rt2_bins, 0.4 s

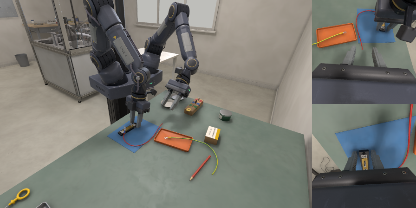R 437 -281 18, 1 -20 -98, 100 5 0, 35. L 511 -140 88, 3 -74 -67, -100 -4 0, 42. Camera 934 -650 489, -60 61 -51, 70 71 2

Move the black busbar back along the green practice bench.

0 128 128 129 128 128 128 255 128 128 128 128 128 128 158
